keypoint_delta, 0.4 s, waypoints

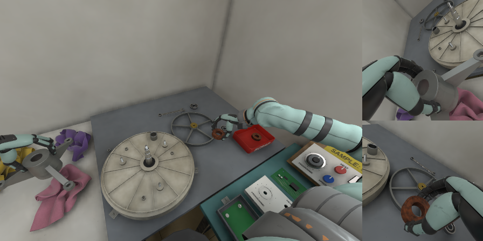R 175 423 390, -27 96 -13, -43 0 90, 45, tips 13 9 105, 20 66 105, 6 66 105. L -384 366 214, 0 100 0, -51 0 -86, 52, tips 13 -7 104, 20 -71 105, 5 -71 105. Base. Head -30 38. Camera 558, 3 68 73, 100 -5 0

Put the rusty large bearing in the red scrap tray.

R611524528476500527515501509t501521497i499489498m500490498 L500498499507501514493501488t503461490i498520497m500519496 B500499500 E499500
